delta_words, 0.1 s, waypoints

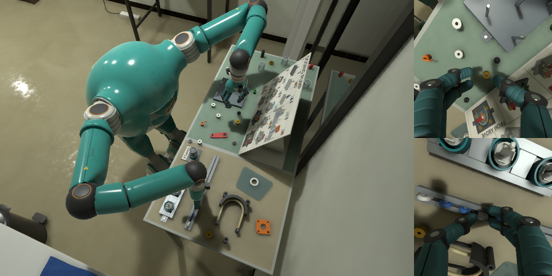R -38 926 288, 0 100 0, -1 0 100, 16, tips 0 -17 145, 12 15 146, -12 16 146. L 114 853 686, 0 100 0, 94 0 35, 30, tips 0 24 145, 12 -23 147, -12 -23 147. Base. Camera 965, 0 86 51, 100 0 0

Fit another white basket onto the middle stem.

R down 12 tipaway 0 close 1t500500501i500500500m500501500 L right 0 open 1t500500500i500500500m500500500 B500500500
